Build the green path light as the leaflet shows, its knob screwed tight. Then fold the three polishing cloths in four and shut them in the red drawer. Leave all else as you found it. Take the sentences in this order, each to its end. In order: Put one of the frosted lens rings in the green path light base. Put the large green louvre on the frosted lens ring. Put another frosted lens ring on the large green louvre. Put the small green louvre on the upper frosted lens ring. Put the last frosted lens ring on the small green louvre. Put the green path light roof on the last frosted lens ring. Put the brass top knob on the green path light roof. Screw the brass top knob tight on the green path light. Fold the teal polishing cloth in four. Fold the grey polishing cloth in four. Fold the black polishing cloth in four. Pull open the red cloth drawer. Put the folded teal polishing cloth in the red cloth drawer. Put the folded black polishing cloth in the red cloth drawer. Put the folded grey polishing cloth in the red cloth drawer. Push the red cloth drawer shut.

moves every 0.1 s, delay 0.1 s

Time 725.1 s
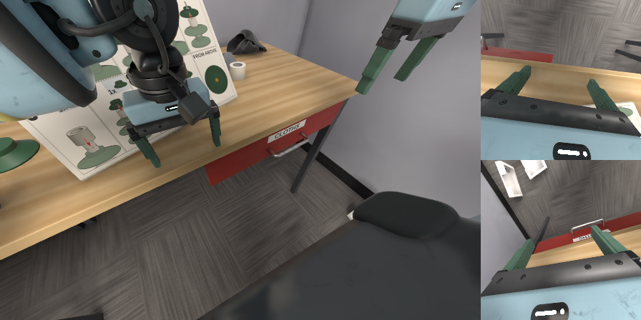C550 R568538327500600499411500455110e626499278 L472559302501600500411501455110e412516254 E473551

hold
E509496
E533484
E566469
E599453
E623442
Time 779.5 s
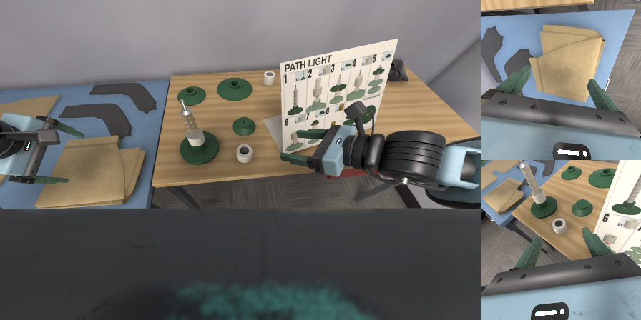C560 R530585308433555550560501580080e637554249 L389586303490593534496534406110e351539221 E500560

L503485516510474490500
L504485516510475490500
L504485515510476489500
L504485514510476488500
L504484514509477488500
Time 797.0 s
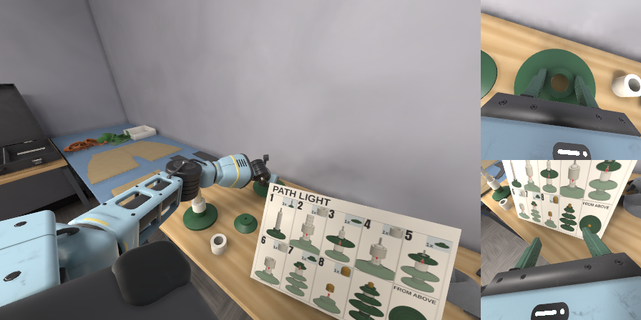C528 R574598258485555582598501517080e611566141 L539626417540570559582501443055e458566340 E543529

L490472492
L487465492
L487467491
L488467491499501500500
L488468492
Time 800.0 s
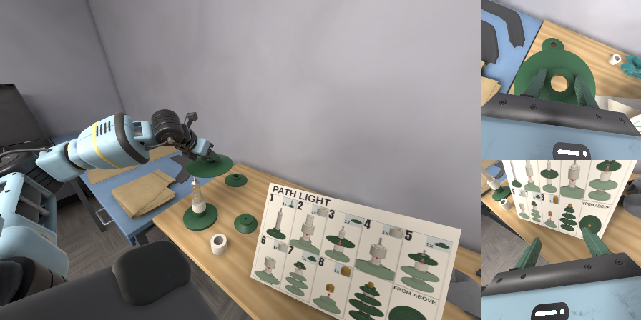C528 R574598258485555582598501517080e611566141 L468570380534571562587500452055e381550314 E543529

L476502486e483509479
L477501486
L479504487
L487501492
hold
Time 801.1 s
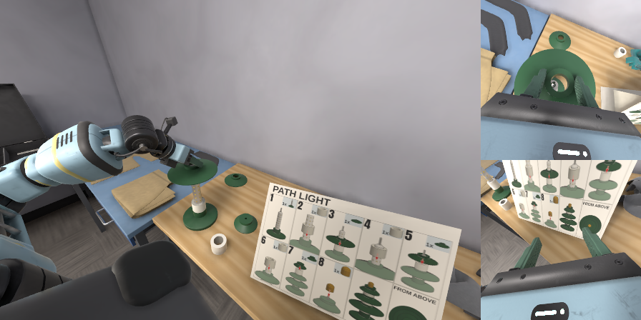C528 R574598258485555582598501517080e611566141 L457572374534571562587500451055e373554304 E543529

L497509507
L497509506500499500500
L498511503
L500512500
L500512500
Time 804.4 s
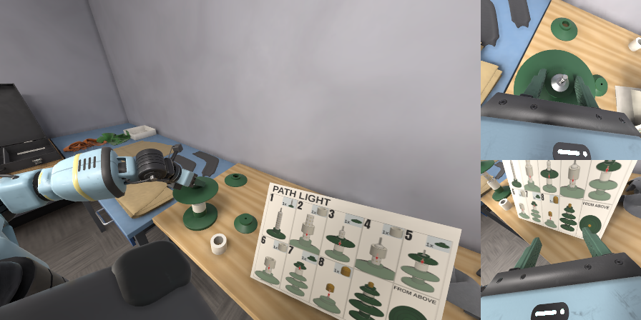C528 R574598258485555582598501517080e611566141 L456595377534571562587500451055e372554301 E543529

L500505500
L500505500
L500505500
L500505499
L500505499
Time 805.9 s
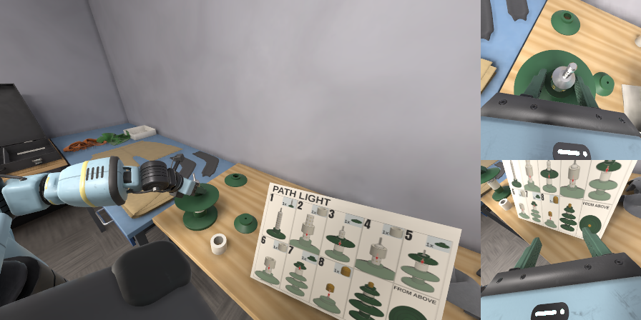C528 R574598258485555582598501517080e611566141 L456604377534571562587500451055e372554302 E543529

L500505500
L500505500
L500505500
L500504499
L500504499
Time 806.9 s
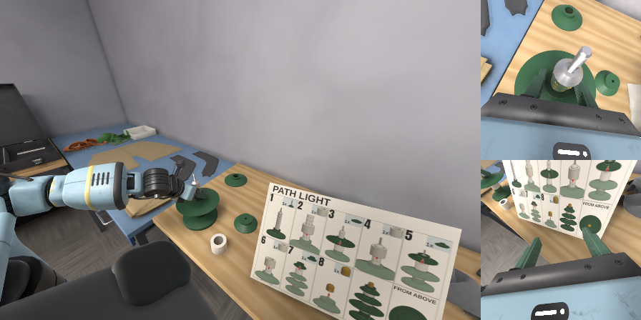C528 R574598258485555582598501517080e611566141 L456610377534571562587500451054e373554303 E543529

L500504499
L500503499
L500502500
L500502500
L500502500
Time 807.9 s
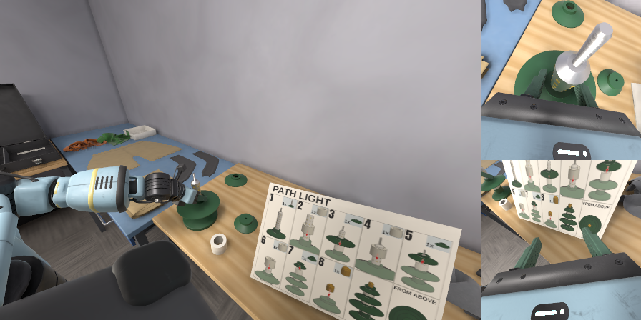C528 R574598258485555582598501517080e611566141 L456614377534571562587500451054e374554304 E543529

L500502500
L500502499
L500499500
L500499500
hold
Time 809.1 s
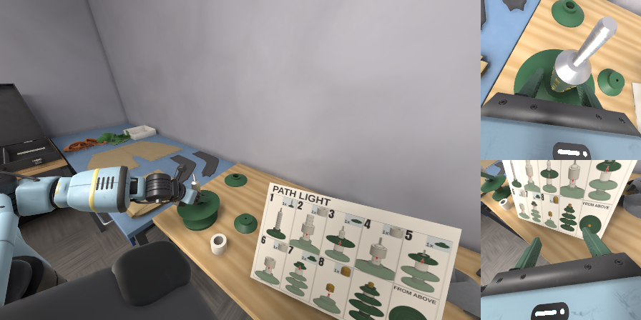C528 R574598258485555582598501517080e611566141 L456614377534571562587500451075e374554305 E543529

L499500500
hold
hold
hold
L496493493
L493487487
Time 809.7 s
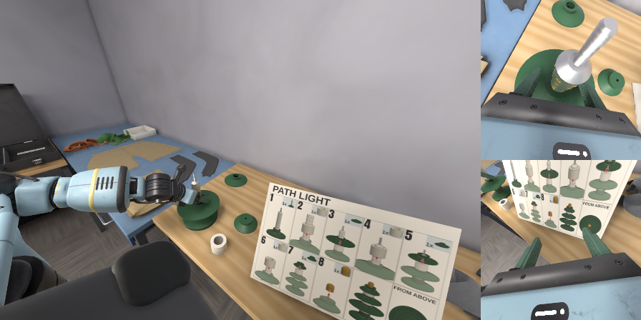C528 R574598258485555582598501517080e611566141 L456614376534571562587500451075e373554303 E543529

L491484484
L491484484
L492484485
L492484486
L491484485
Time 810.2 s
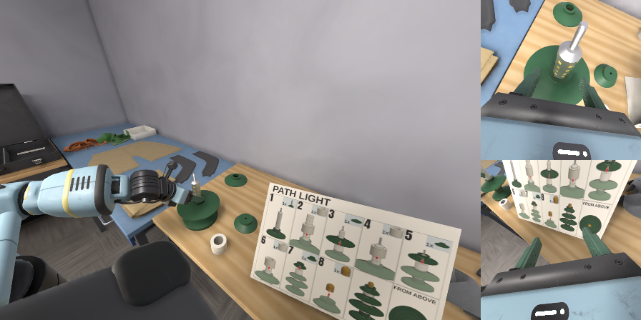C528 R574598258485555582598501517080e611566141 L451605368534571562587500451075e367552293 E543529

L492486486
L495491491
hold
hold
hold
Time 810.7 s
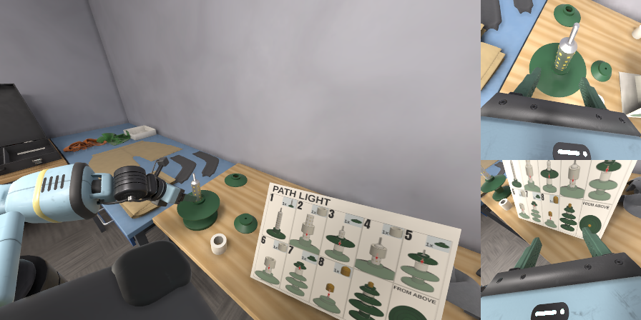C528 R574598258485555582598501517080e611566141 L448600363534571562587500451075e365552287 E543529

hold
B500502500
B499504499
B498507499
B497511498
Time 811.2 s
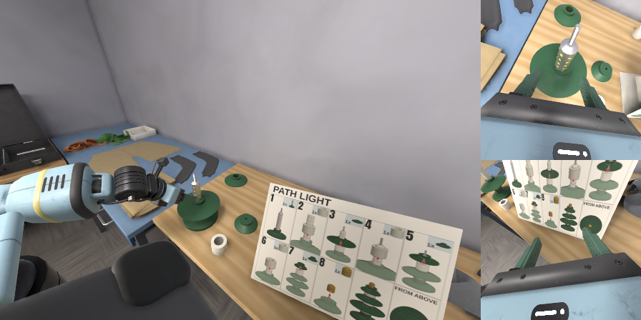C528 R574598258485555582598501517080e611566141 L448600363534571562587500451075e365552288 E543529

B496514498
B495517497
B495519497
B494522497
B493525496
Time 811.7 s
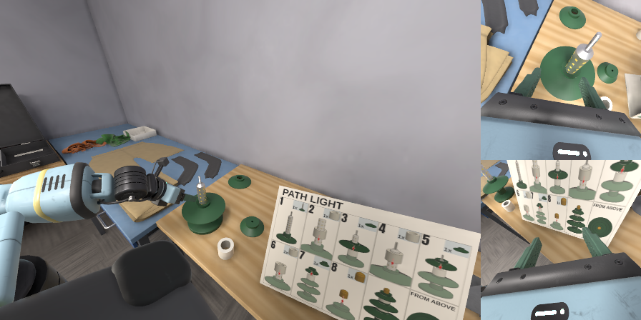C528 R574598258485555582598501517080e611566141 L448600363534571562587500451075e365552288 E543529

B493527496
B492529496
B492531495
B491533494
B491534494
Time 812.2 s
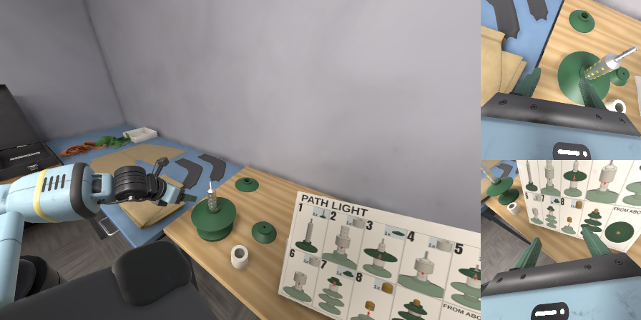C528 R574598258485555582598501517080e611566141 L448600363534571562587500451075e365552288 E543529

B490536495
B490537495
B490538494
B490538494
B490539494
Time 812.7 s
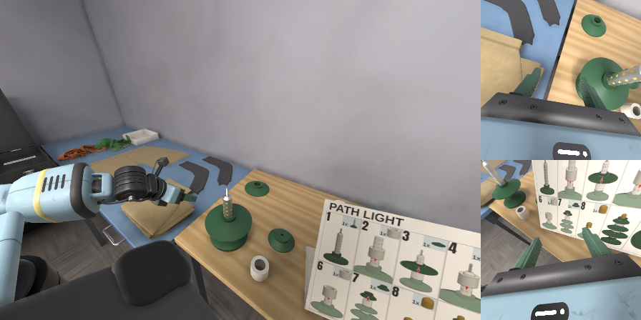C528 R574598258485555582598501517080e611566141 L448600363534571562587500451075e365552287 E543529

B490539494
B489539494
B489539494
B490538494
B490537494
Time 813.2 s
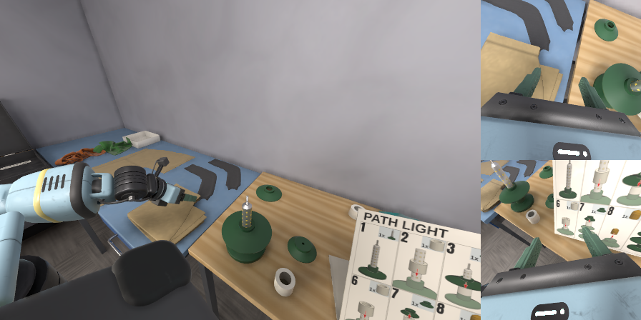C528 R574598258485555582598501517080e611566141 L448600363534571562587500451075e365552288 E543529

B490536494
B491535494
B491534495
B492532495
B492529495
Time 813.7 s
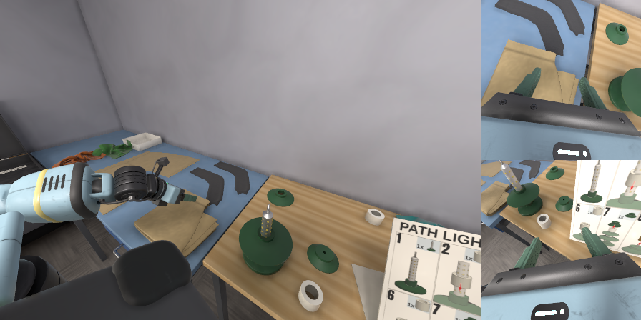C528 R574598258485555582598501517080e611566141 L448600363534571562587500451075e365552287 E543529

B493527496
B493525496
B494523496
B495520497
B495517498
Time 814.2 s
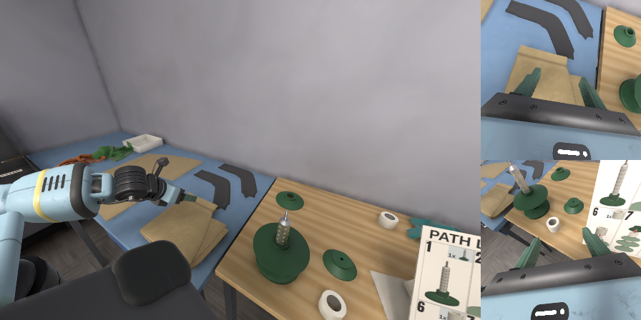C528 R574598258485555582598501517080e611566141 L448600363534571562587500451075e365552287 E543529

B496514498
B497512498
B498509499
B498505499
hold
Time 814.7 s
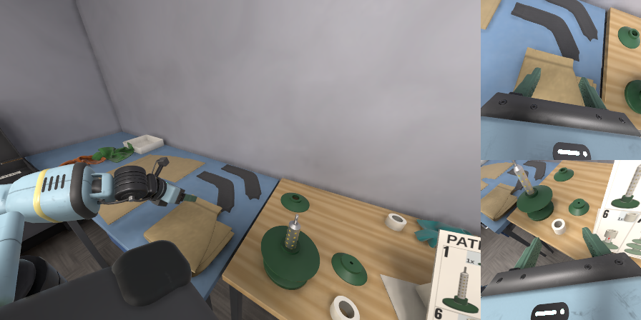C528 R574598258485555582598501517080e611566141 L448600363534571562587500451075e365552287 E543529

hold
hold
hold
hold
hold
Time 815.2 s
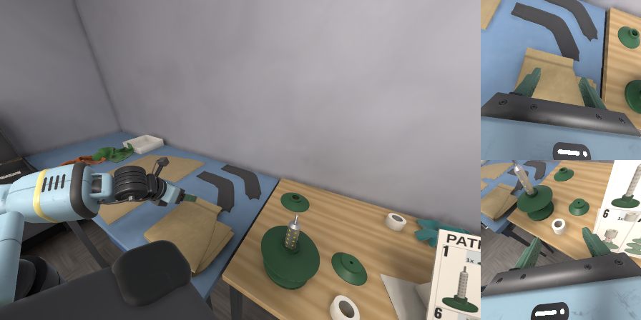C528 R574598258485555582598501517080e611566141 L448600363534571562587500451075e365552287 E543529

hold
E499500
E484503
E455509
E424515
E405519
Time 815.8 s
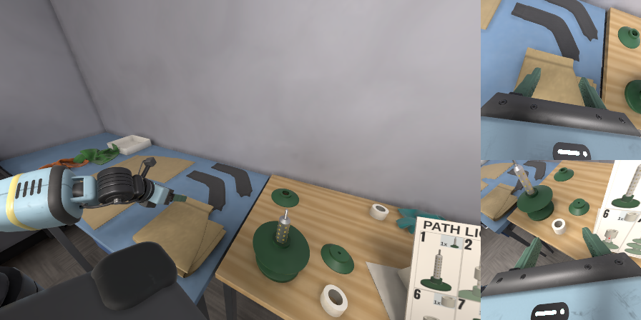C530 R568597270473555579595501532080e622565160 L428599354524571566594500465075e357551267 E534530

E407519
E432514
hold
hold
hold
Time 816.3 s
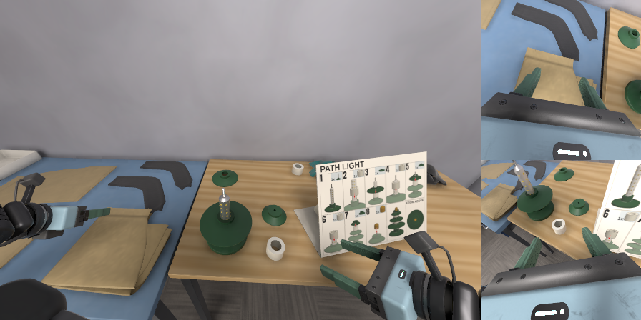C534 R548595291448555565578501562080e637564206 L388598324501571570600500499075e351549218 E515534

hold
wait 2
R499502501
R492511507499501499500
R484521513498501498503
R481525516498501498500
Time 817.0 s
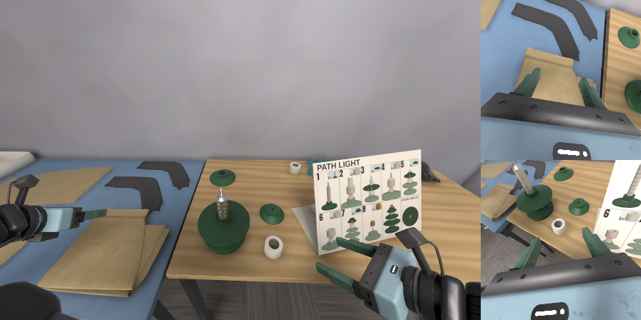C534 R546598294449556565579500562080e635569213 L387598323500571570600500499075e351549217 E514534

R481526517498502498500
R481526516497502498500
R481525515497502498500e483521526
R481525516498502498500e482519524
R481525516498501498500
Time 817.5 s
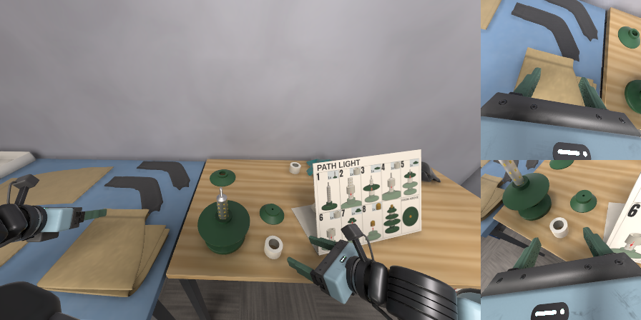C534 R535612302453561564580500559083e626582227 L387598323500571570600500499075e351549217 E514534

R481526516498501498503
R482525515498502498500
R487519512
R492514510
R494512509
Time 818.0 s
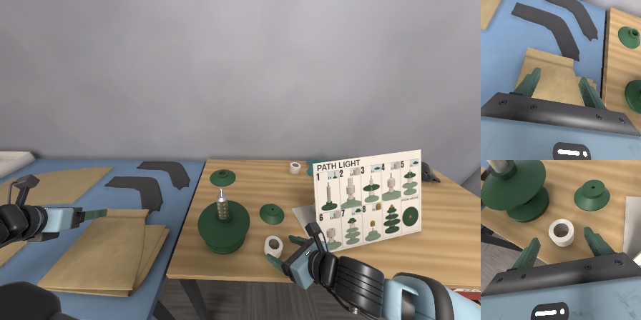C534 R526625310456564563582500558086e616591235 L387598323500571570600500499075e351549217 E514534

R494512508
R494511509
R493511509
R494512508e493503508
R494512508e494502507
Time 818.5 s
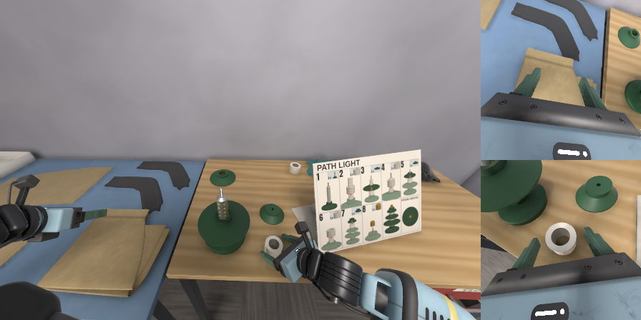C534 R523631315456564563582500558086e612594239 L387598323500571570600500499075e351549217 E514534

Re495502504
R499501501
hold
R500500500
hold
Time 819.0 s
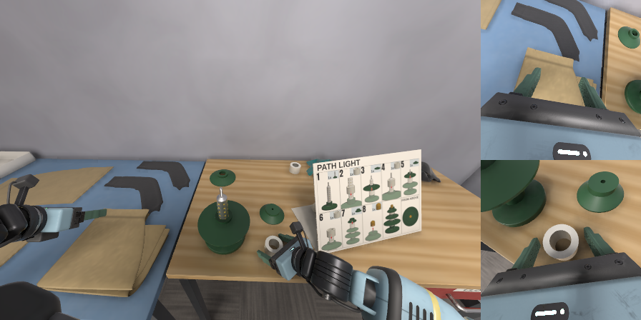C534 R521634317456564563582500558086e610594240 L387598323500571570600500499075e351549217 E514534

hold
R500500500500500500496
hold
R500500500500500500496
R500500500500500500496
hold
R500500500500500500496
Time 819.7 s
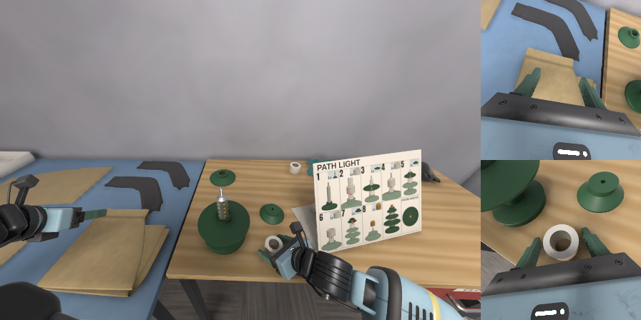C534 R521634317456564563582500558078e610594240 L387598323500571570600500499075e351549217 E514534

hold
R500500500500500500496
hold
R500500500500500500496
hold
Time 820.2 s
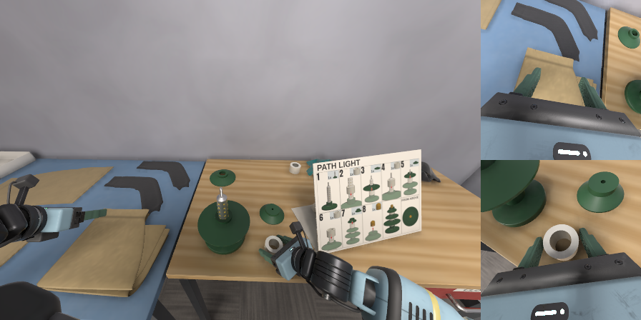C534 R521634317456564563582500558066e610594240 L387598323500571570600500499075e351549217 E514534

R500500500500500500496
hold
R500500500500500500496
hold
R500500500500500500496
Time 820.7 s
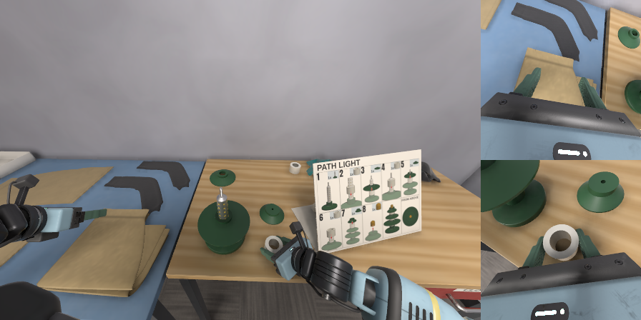C534 R521634317456564563582500558058e610594240 L387598323500571570600500499075e351549217 E514534

hold
R500500500500500500496
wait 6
R500492501
R499484501
R498480501
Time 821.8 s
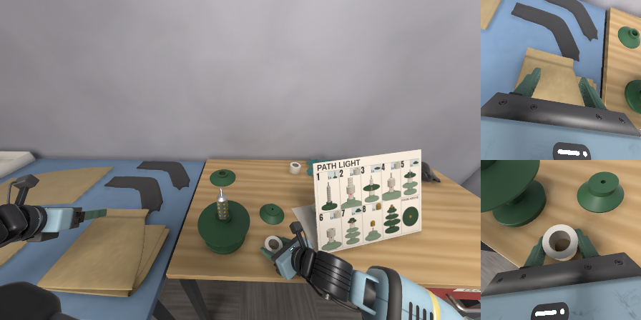C534 R521631317456564563582500558055e611593241 L387598323500571570600500499075e351549217 E514534

R498480500
R499480501499499500500
R498479501
R495473502
R492467503e498485515
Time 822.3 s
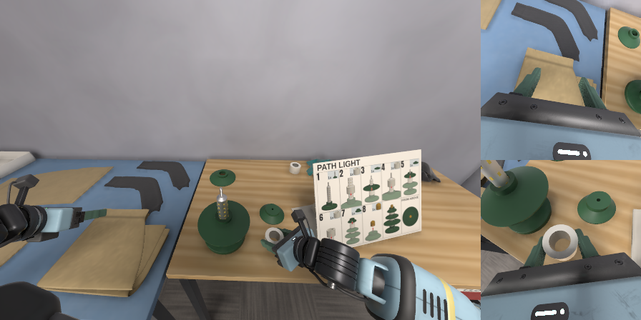C534 R520620318455565562581500558055e611589244 L387598323500571570600500499075e351549217 E514534

R491463503e497482518
R491463504e495483518
R490463504e493483517
R491462504e493482517
R491462504e493482517
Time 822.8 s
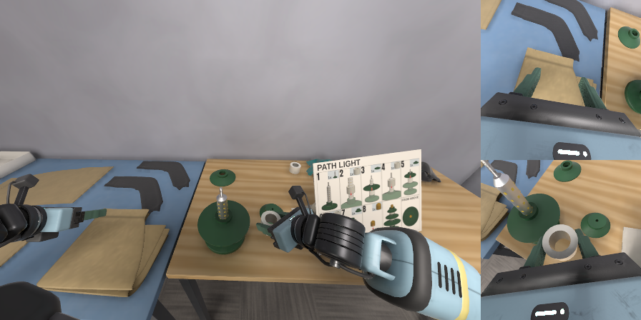C534 R516600320455565562581500558055e608579254 L387598324500571570600500499075e351549217 E514534

R490465504e491482517
R484469506e486483519
R479475508e481486520
R476478508e478488520
R476477508e477487519
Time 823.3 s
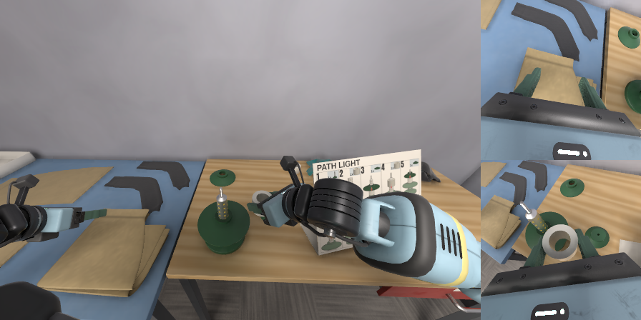C534 R507583323455565562581500558055e600570265 L387598323500571570600500499075e351549217 E514534

R476478508e477486518
R476479508
R476487509
R476496509
R476500509
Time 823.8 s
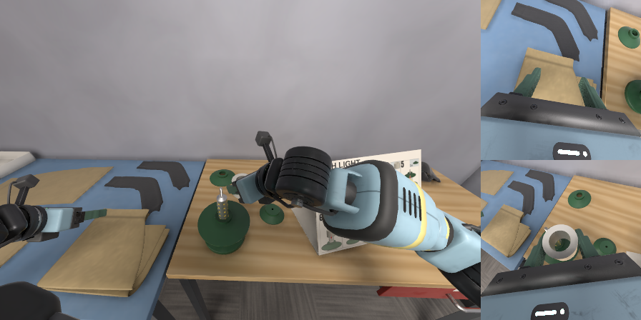C534 R494574327456565562581500558055e587565273 L387598323500571570600500499075e351549217 E514534

R477500509501500501500
R477500509
R478501508
R486506505
R496513501
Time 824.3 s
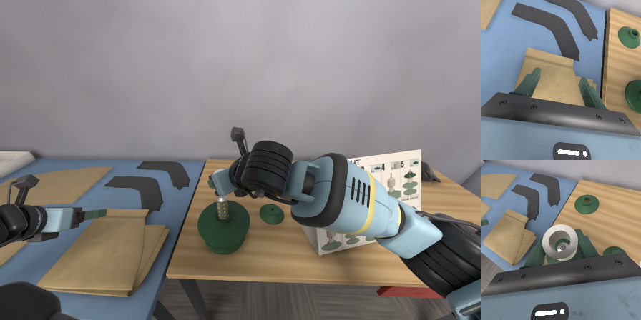C534 R482574332455564562581500558055e576565277 L387598323500571570600500499075e351549217 E514534

R501516500
R501516500
R500516499
R500515499
R500508500
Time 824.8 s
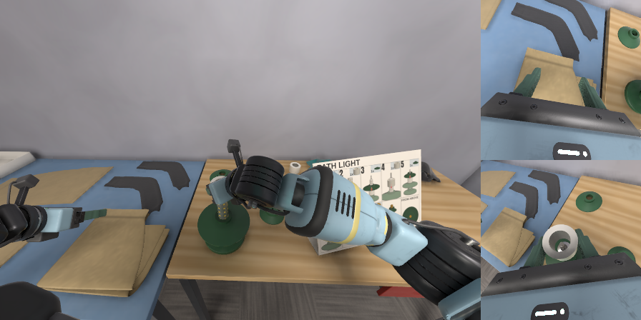C534 R481583332455564562581500558055e577570275 L387598323500571570600500499075e351549217 E514534

R500503500
hold
hold
R500499500
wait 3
R500500500500501499500
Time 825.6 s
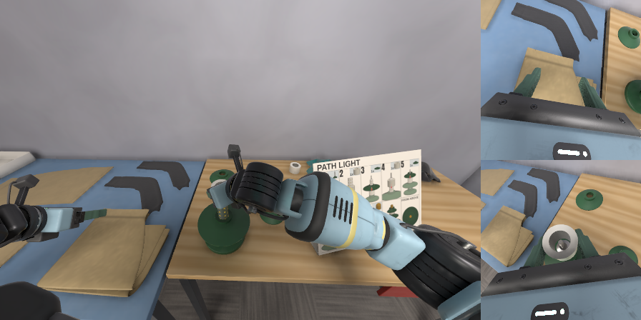C534 R481585332455564562581500558055e577570275 L387598323500571570600500499075e351549217 E514534

R499501500
R499503500
R499505500
R500506500
R500506500
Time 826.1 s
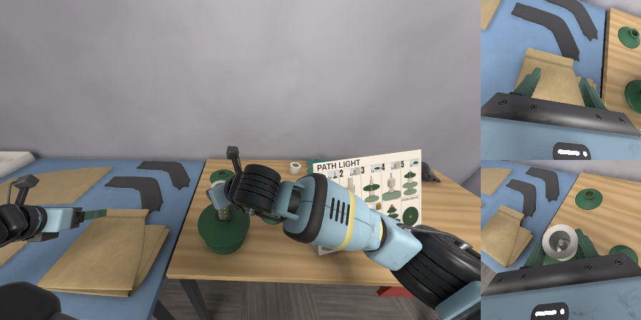C534 R481586332456565562582500558055e576571275 L387598323500571570600500499075e351549217 E514534

R500506500e502499500
R500505500e502499500
R500505500
R500506500
R500506500
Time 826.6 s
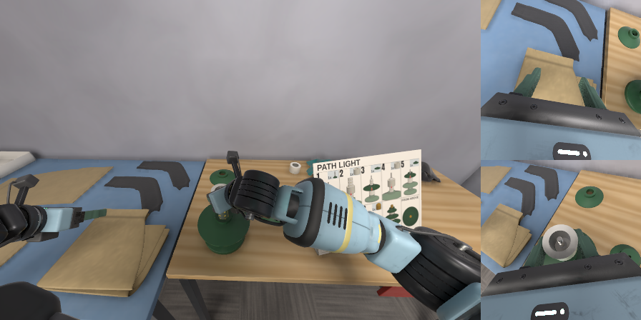C534 R481590332456565562582500558055e577572275 L387598323500571570600500499075e351549217 E514534

R500505500
R500505500
R500506500
R501506500
R501505500
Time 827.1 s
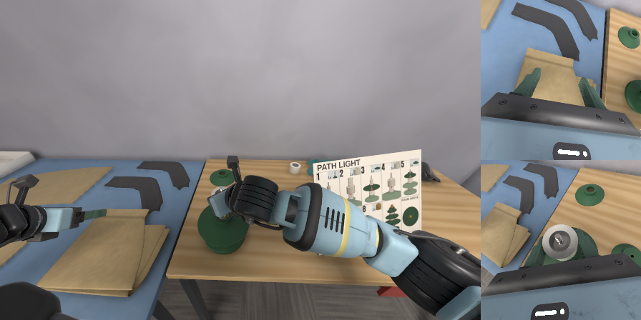C534 R481593332456565562582500558055e577574274 L387598323500571570600500499075e351549217 E514534

R500505500
R500505500
R500505500
R500506500
R500506500
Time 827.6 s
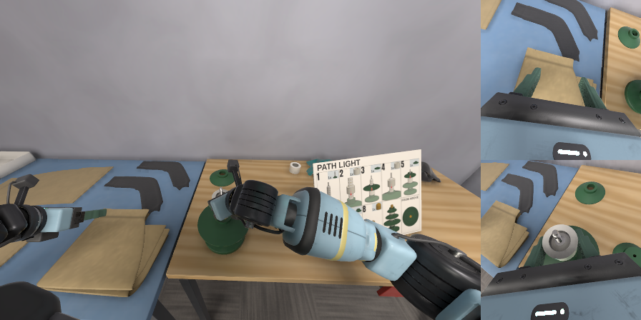C534 R481596332456565562582500558055e577576273 L387598323500571570600500499075e351549217 E514534

R500506500
R500506500
R500505500
R500505500
R500505499
